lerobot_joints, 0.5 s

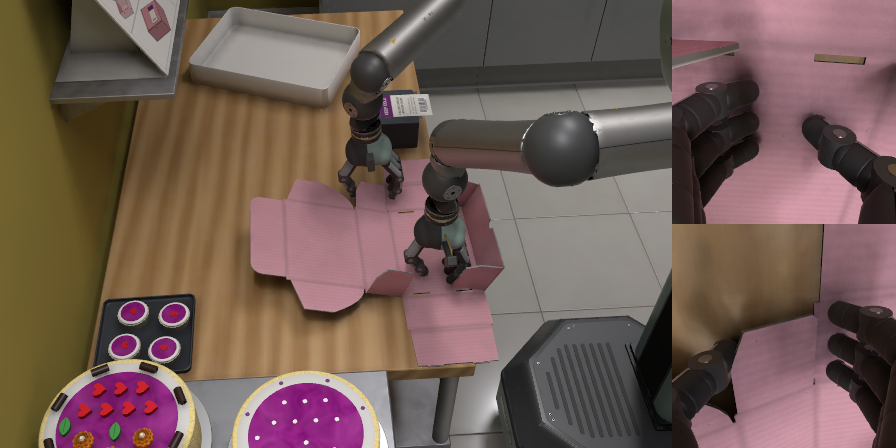R joints 87 9 -123 52 -65 21 -44, 620 -148 847, -10 -1 -99, -99 -3 10, 60, tips 0 -40 145, 23 37 146, 0 38 147, -23 37 147. L joints 93 11 -127 87 -54 5 -12, 519 74 840, -1 0 -100, 100 2 -1, 28, tips 0 22 144, 23 -25 146, 0 -25 146, -23 -25 146. Torso joints 799. Base. Camera 736 1036 1992, -2 -69 -73, -100 5 -2
{"right_j1.pos": 86.6, "right_j2.pos": 8.8, "right_j3.pos": -123.1, "right_j4.pos": 52.1, "right_j5.pos": -65.0, "right_j6.pos": 20.8, "right_j7.pos": -44.4, "right_grip.pos": 48, "right_thumb_x.pos": 0.0, "right_thumb_y.pos": -40.2, "right_thumb_z.pos": 145.4, "right_index_x.pos": 23.0, "right_index_y.pos": 37.1, "right_index_z.pos": 146.4, "right_middle_x.pos": 0.0, "right_middle_y.pos": 37.8, "right_middle_z.pos": 146.7, "right_ring_x.pos": -23.0, "right_ring_y.pos": 37.2, "right_ring_z.pos": 146.5, "left_j1.pos": 93.2, "left_j2.pos": 11.3, "left_j3.pos": -127.3, "left_j4.pos": 87.3, "left_j5.pos": -53.8, "left_j6.pos": 5.0, "left_j7.pos": -12.4, "left_grip.pos": 23, "left_thumb_x.pos": 0.0, "left_thumb_y.pos": 21.6, "left_thumb_z.pos": 143.5, "left_index_x.pos": 23.0, "left_index_y.pos": -25.0, "left_index_z.pos": 145.8, "left_middle_x.pos": 0.0, "left_middle_y.pos": -24.6, "left_middle_z.pos": 145.7, "left_ring_x.pos": -23.0, "left_ring_y.pos": -24.5, "left_ring_z.pos": 145.6, "t1.pos": 799.0, "forward.pos": 0.0, "left.pos": 0.0, "turn_left.pos": 0.0}

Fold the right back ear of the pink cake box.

{"right_j1.pos": 92.0, "right_j2.pos": 15.9, "right_j3.pos": -118.5, "right_j4.pos": 73.0, "right_j5.pos": -65.0, "right_j6.pos": 11.9, "right_j7.pos": -33.0, "right_grip.pos": 46, "right_thumb_x.pos": 0.0, "right_thumb_y.pos": -37.8, "right_thumb_z.pos": 144.2, "right_index_x.pos": 23.0, "right_index_y.pos": 37.3, "right_index_z.pos": 146.4, "right_middle_x.pos": 0.0, "right_middle_y.pos": 38.1, "right_middle_z.pos": 146.7, "right_ring_x.pos": -23.0, "right_ring_y.pos": 37.6, "right_ring_z.pos": 146.5, "left_j1.pos": 91.9, "left_j2.pos": 10.9, "left_j3.pos": -128.0, "left_j4.pos": 86.2, "left_j5.pos": -52.7, "left_j6.pos": 3.8, "left_j7.pos": -12.6, "left_grip.pos": 26, "left_thumb_x.pos": 0.0, "left_thumb_y.pos": 26.1, "left_thumb_z.pos": 145.2, "left_index_x.pos": 23.0, "left_index_y.pos": -24.0, "left_index_z.pos": 146.6, "left_middle_x.pos": 0.0, "left_middle_y.pos": -24.0, "left_middle_z.pos": 146.5, "left_ring_x.pos": -23.0, "left_ring_y.pos": -23.7, "left_ring_z.pos": 146.5, "t1.pos": 798.9, "forward.pos": 0.1, "left.pos": 0.0, "turn_left.pos": 0.0}
